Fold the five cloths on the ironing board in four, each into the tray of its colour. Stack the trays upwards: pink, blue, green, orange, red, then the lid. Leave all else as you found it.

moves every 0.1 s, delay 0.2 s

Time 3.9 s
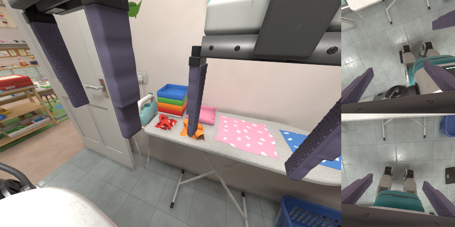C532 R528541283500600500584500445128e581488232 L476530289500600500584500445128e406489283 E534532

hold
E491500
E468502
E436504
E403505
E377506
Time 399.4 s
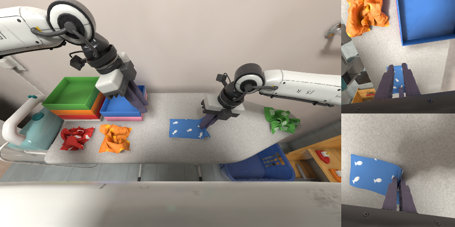C555 R539620311479598500598521501006e621545279 L484592313531595500500501600018e394528286 E500555

L527527496501500496500e514514512
L523525496501500496500e512511509
Re500498500 L514515497e507508505
hold
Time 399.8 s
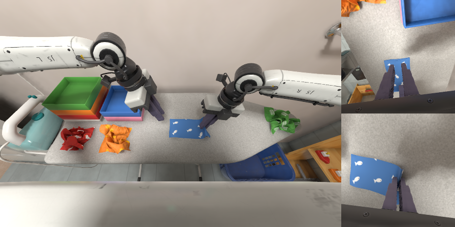C555 R539619311479598500598521500006e621545279 L498605311537593500500500600018e401533291 E500555

hold
hold
R499497500500500498500 L489490501500500501507
R498493500500500497500 L477479502500500502518
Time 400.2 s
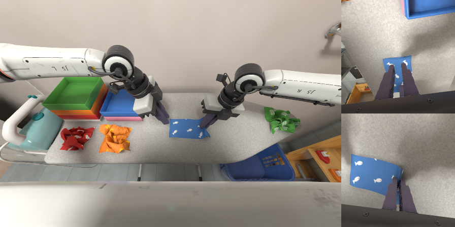C555 R539620311479598500598521500006e621544279 L499606311537593500500500600018e401534292 E500555

R496491500500500496500 L470474502500500502500
R495492499499500496500 L468475502500500502500
R494491500499500495500 L464475503500500504500
R492490500500500494500 L461475503499501505500
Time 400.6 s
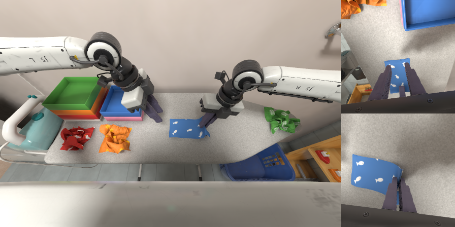C555 R538616311484599500599516500006e617542283 L487596312535594501499500600036e393530285 E500555

R490490500500500493500 L458476503499501505500
R489491500500500493500 L455478504500500505500e482490478
R487493500500500492500 L453479505500500506500
R486496500500500491500 L451481504500500506500
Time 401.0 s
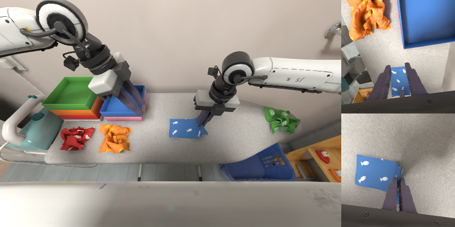C555 R534612311494600500600506500006e609539289 L469585313529596500500500600036e385526276 E500555

R485498500500500490500 L449485504500500507500
R484498499500500489500 L448487505500500507500
R482499500500500489500 L449490505500500507500
R481502500500499488500 L450493505500500508500
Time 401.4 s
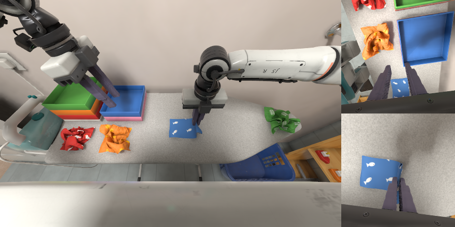C555 R528611311507600500600493500006e594536298 L450579315521598500500500600036e378526266 E500555

R482506500500499487500 L451495505500500508500e493498486
R482509500500500487500 L452497505499500507500
R484510500501500489490 L453499504500500507500
R487510500501500490500 L456500504500500507500
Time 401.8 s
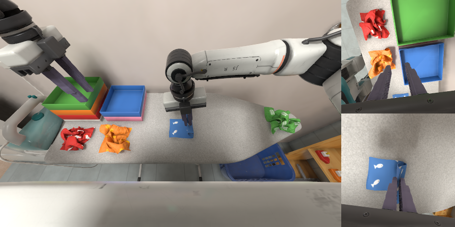C555 R519613311528596499596472501006e574535304 L425575317510600500500500600036e374526259 E500555

R490510500500500491500 L460500503500500506500
R492509500500500492500 L465500502500500505500
R495506500 L479500501
R499502499 L493500501500500502500
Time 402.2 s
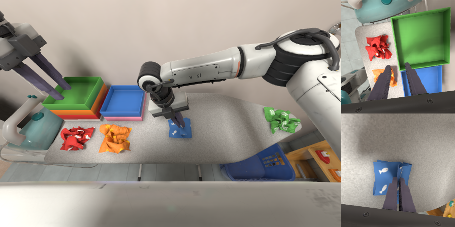C555 R515616311540592500592460501005e559538304 L409575318502600500500500600036e372528255 E500555

R501500499500500500500
R500500500
hold
hold
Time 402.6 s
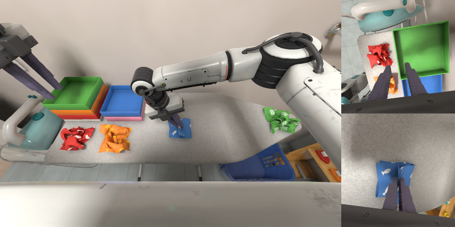C555 R514617310542591500591458500005e558538304 L405575319500600500500500600036e371528255 E500555

hold
R498498500500500500518e497492499
R495495500500500500531e493489499 Le500498499
R493494500
